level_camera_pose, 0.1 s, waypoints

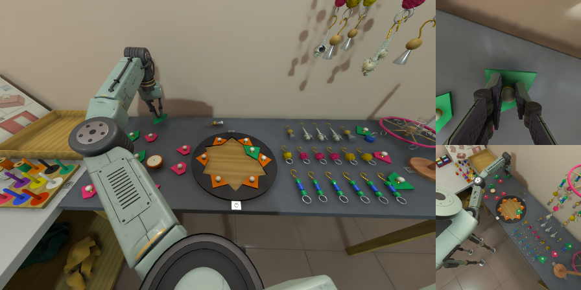R -293 389 617, -3 99 10, 96 0 29, 17. Base. Head -13 45. Camera 462, 0 70 71, 100 0 0
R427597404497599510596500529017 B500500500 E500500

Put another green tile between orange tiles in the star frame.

R449595395500599510600500504000 B499500500 E498498
